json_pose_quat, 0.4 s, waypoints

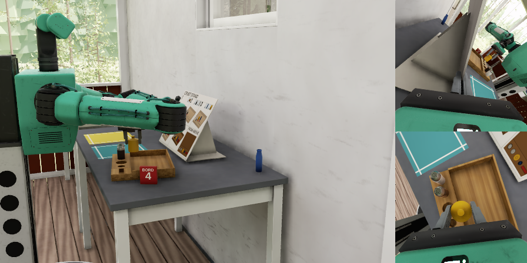R 369 31 125, 9 39 -92, 98 -22 1, 46. L 631 460 120, -8 -96 -26, -86 -6 50, 3. Base. Camera 155 -1697 546, 27 94 -22, 96 -28 -1
{"right": {"position": [0.369, 0.031, 0.125], "rotation": [0.126, -0.764, -0.611, -0.163], "gripper": 0.046}, "left": {"position": [0.631, 0.460, 0.120], "rotation": [0.541, 0.676, -0.418, 0.274], "gripper": 0.003}, "base": [0.000, 0.000, 0.000]}

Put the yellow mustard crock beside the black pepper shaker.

{"right": {"position": [0.315, 0.048, 0.105], "rotation": [0.136, -0.728, -0.654, -0.155], "gripper": 0.036}, "left": {"position": [0.631, 0.459, 0.121], "rotation": [0.547, 0.670, -0.416, 0.279], "gripper": 0.000}}
